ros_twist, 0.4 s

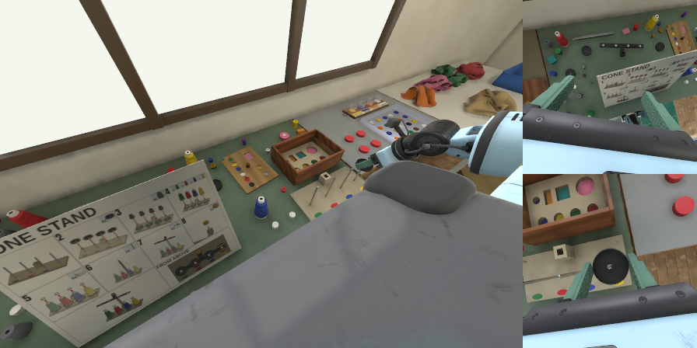R 335 -578 918, 50 -1 -87, 0 -100 1, 57. L 416 344 1226, 46 -22 -86, -43 -90 0, 110. Base. Head -30 50. Camera 150 -38 1368, 56 -32 -77, -50 -87 0

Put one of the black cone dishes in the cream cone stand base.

right_twist: {linear: {x: 0.000, y: -0.001, z: -0.180}, angular: {x: 0.00, y: 0.00, z: 0.00}}
right_gripper: {position: 0.048}
left_twist: {linear: {x: 0.000, y: 0.000, z: 0.000}, angular: {x: 0.00, y: 0.00, z: 0.00}}
left_gripper: {position: 0.110}
cmd_vel: {linear: {x: 0.000, y: 0.000}, angular: {z: 0.000}}
head: {pan: 0.00, tilt: 0.00}
